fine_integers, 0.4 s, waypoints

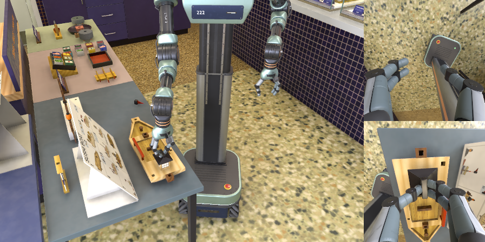R 570 -207 134, 2 -7 -100, 53 -85 7, 6, tips 0 -12 144, 12 12 146, -12 11 146. L 102 277 165, 0 2 -100, 28 -96 -2, 64, tips 0 41 145, 12 -40 146, -12 -40 146. Base. Camera 1543 -3 1024, -80 -10 -59, -10 99 -2
56985,-20696,13360,29512,8412,76,618,0,-1176,14444,1151,1156,14598,-1152,1149,14602,10166,27682,16511,-30942,-4403,-27,6419,0,4140,14528,1151,-3990,14633,-1152,-3988,14631,0,0,0

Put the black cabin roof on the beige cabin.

56986,-20711,12995,29511,8416,76,0,0,672,13543,1151,-446,13902,-1151,-461,13841,10154,27699,16509,-30942,-4402,-44,6444,0,4199,14528,1151,-4024,14635,-1151,-4022,14632,-1,-12,0
